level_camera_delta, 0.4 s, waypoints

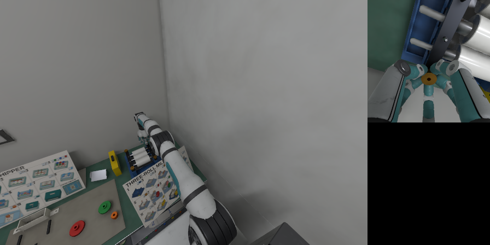R -318 762 739, 0 100 0, -100 0 -1, 19, tips 0 -17 146, 18 -6 146, 11 14 146, -11 14 146, -16 -5 146. Base. Camera 906, 0 60 80, 100 0 0

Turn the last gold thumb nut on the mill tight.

R500498500500598500485t500512493i482507489m489485489r511487491l517504491 B500500500
